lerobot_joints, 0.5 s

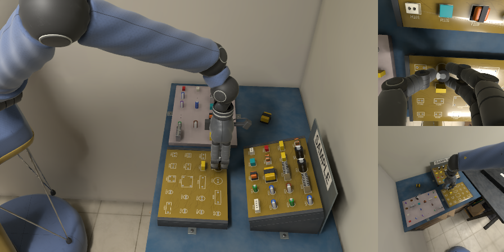R joints 0 133 -31 109 -49 30 -112, 466 -790 58, -3 -2 -100, -77 -64 3, 15, tips 0 -19 176, 15 18 178, -15 18 178. Torso joints 548. Base. Camera -195 -1270 928, 55 50 -67, 68 -73 0
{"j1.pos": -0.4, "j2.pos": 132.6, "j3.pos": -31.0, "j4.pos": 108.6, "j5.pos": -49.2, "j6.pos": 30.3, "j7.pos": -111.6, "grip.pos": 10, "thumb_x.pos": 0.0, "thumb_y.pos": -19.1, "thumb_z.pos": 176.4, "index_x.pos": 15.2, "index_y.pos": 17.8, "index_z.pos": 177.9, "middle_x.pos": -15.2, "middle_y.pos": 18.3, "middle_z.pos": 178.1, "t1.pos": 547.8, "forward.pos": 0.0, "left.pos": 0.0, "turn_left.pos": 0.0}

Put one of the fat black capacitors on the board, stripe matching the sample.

{"j1.pos": -0.2, "j2.pos": 133.0, "j3.pos": -31.0, "j4.pos": 108.5, "j5.pos": -49.4, "j6.pos": 30.9, "j7.pos": -111.8, "grip.pos": 0, "thumb_x.pos": 0.0, "thumb_y.pos": -16.1, "thumb_z.pos": 175.8, "index_x.pos": 15.2, "index_y.pos": 15.3, "index_z.pos": 177.2, "middle_x.pos": -15.2, "middle_y.pos": 16.2, "middle_z.pos": 177.4, "t1.pos": 547.7, "forward.pos": -0.1, "left.pos": 0.1, "turn_left.pos": 0.0}
